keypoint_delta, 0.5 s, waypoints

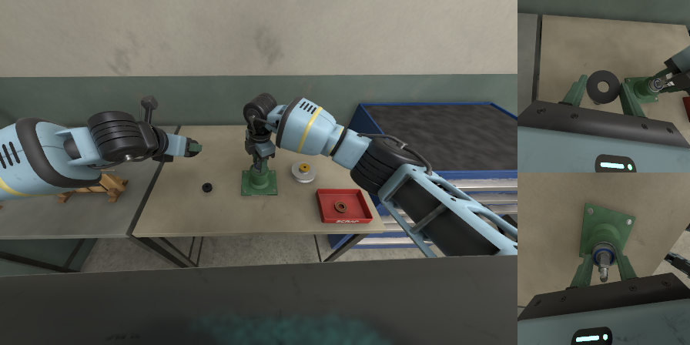R 2 449 415, -1 100 0, 47 1 -88, 40. L -210 341 390, 19 70 69, 97 0 -26, 57. Base. Head -2 50. Camera 560, 0 77 64, 100 0 0

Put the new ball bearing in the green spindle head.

R500510500483500462518500538 L500499501491500501509500497 B500500500
